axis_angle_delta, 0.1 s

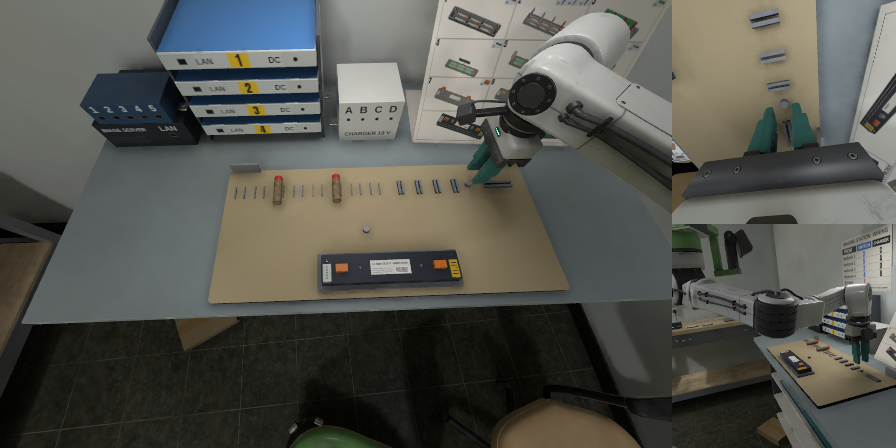R 886 34 59, 0 0 -100, 94 35 0, 24. Base. Head 18 65. Camera 500 214 472, 40 13 -91, 31 -95 0

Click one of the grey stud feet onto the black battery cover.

position: 0.0 0.0 -0.1; rotation: 0.12 -0.88 -0.47 0.1
base: 0.0 0.0 0.0
